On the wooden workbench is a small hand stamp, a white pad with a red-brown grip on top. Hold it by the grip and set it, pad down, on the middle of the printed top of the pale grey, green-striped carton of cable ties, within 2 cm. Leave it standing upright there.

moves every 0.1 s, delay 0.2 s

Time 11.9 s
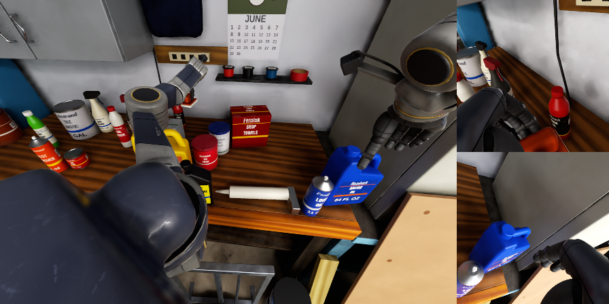C541 R579561320500600500578500562096t515488623i521606624m504606625r487607622l472604602e597536239 L449588457507588546592512463019t515473624i521438625m504440625r488442622l472442609e453551346

L449499491e487502495
L451499491501499500500e487502495
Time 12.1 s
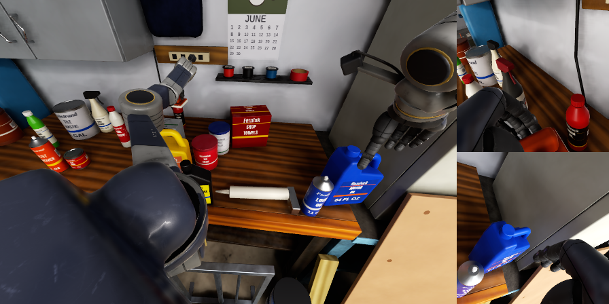C541 R579561320500600500578500562096t515488623i521606624m504606625r487607622l472604602e597536239 L434588456504589546594512469019t515473624i521438625m504440625r488442622l472442609e448552344

L460498492t497485496r500504498e490503496
L471498493
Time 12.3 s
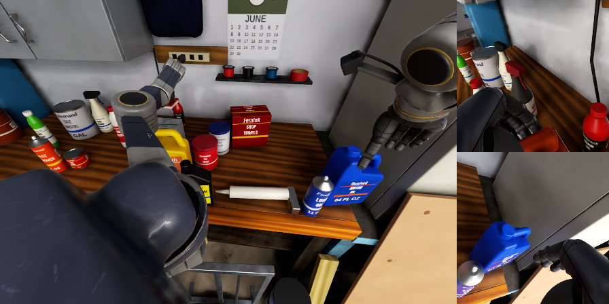C541 R579561320500600500578500562096t515488623i521606624m504606625r487607622l472604602e597536239 L425588455503589546594513470019t515473624i521438625m504440625r488442622l472442609e446552343

L485498496
hold
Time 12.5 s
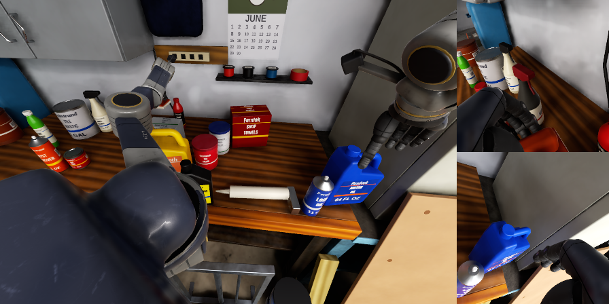C541 R579561320500600500578500562096t515488623i521606624m504606625r487607622l472604602e597536239 L417588454503588547595512470019t514473624i521438625m504440625r487442622l472442609e443553342

hold
hold
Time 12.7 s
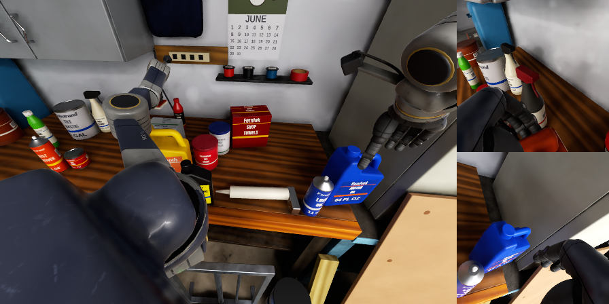C541 R579561320500600500578500562096t515488623i521606624m504606625r487607622l472604602e598536239 L415588454503588547595512470019t514474624i521439625m504440625r487442622l472442609e443553342

hold
hold
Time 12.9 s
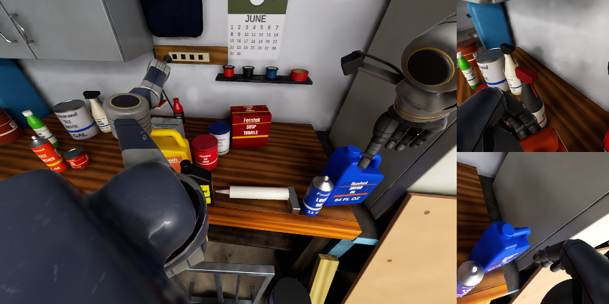C541 R579561320500600500578500562096t515488623i521606624m504606625r487607622l472604602e597536239 L415588454503588547595513470019t514474624i521439625m504440625r487442622l472442609e442553342

hold
L500498496
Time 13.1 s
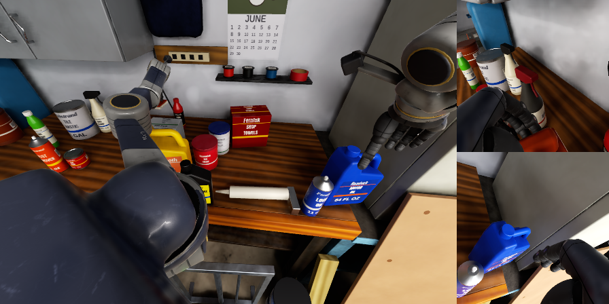C541 R579561320500600500578500562096t515488623i521606624m504606625r487607622l472604602e597536239 L415588454503588547595513470019t514474624i521439625m504440625r487442622l472442609e442553342

hold
hold
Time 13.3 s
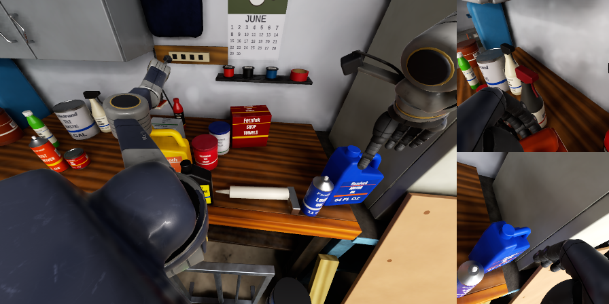C541 R579561320500600500578500562096t515488623i521606624m504606625r487607622l472604602e597536239 L415588453503588547595513470019t514474624i521439625m504440625r487442622l472442609e442553341

hold
L500511498500499500500
L500524499500497500500
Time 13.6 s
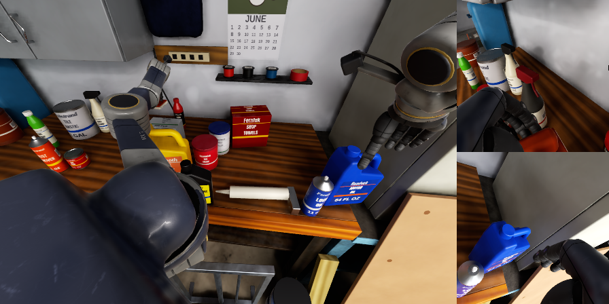C541 R579561320500600500578500562096t515488623i521606624m504606625r487607622l472604602e597536239 L415588453503588547595513470019t514474624i521439625m504440625r487442622l472442609e442553341

L500534499500495500500
L499538499500495500500
